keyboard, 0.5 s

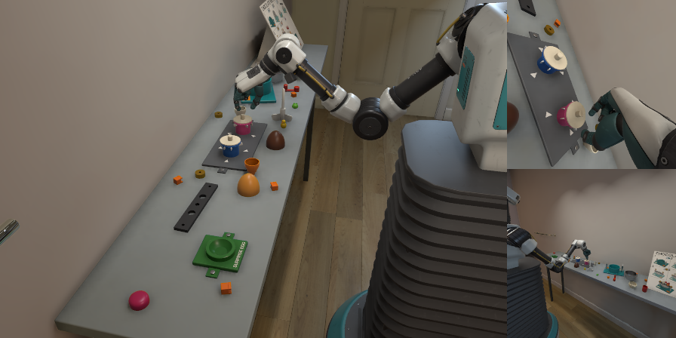R -25 515 1151, -13 95 29, -95 -4 -30, 17, tips 15 24 124, 15 69 125, 6 43 73, -10 40 65, -21 39 59. Base. Camera 1403, 0 55 84, 100 0 0

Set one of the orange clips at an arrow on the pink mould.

> d58 r12 w92 q3 l1 middle 0 0 1 little 0 0 1
